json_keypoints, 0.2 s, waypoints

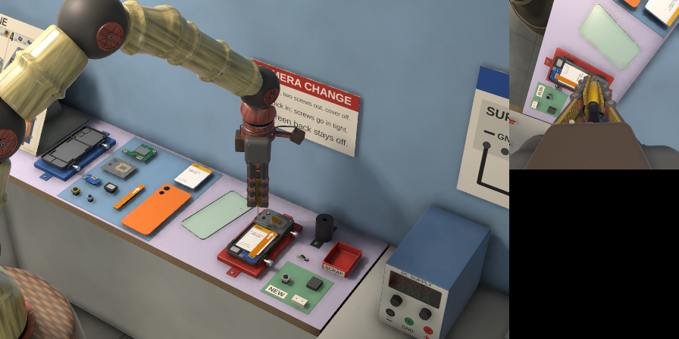R 642 -135 106, 1 1 -100, 81 59 1, 15. Camera -438 -1000 1280, 61 49 -62, 63 -78 0
{"arm": {"points": [641.3, -135.8, 225.8, 628.0, -145.1, 105.6, 656.3, -124.6, 105.9]}}

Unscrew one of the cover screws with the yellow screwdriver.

{"arm": {"points": [642.1, -135.1, 224.2, 636.5, -142.7, 104.1, 648.3, -126.5, 104.2]}}
